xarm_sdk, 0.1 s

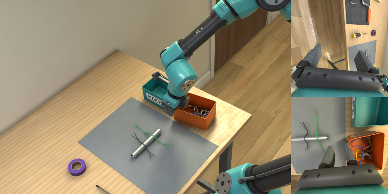R 703 -73 905, 26 -13 -96, -40 -92 1, 31. L 546 383 967, 65 8 -76, 60 -67 44, 94. Camera 502 836 1879, 22 -68 -70, -97 -20 -11
right.set_servo_cartesian([702.6, -73.1, 905.4, 179.2, -16.9, -23.3])
right.set_gripper_position(276)
left.set_servo_cartesian([546.0, 382.6, 966.9, 149.6, -28.6, 57.6])
left.set_gripper_position(850)

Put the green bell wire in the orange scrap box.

right.set_servo_cartesian([741.2, -45.5, 894.9, 178.9, -25.5, -26.0])
left.set_servo_cartesian([546.0, 382.9, 966.8, 149.6, -28.6, 57.6])
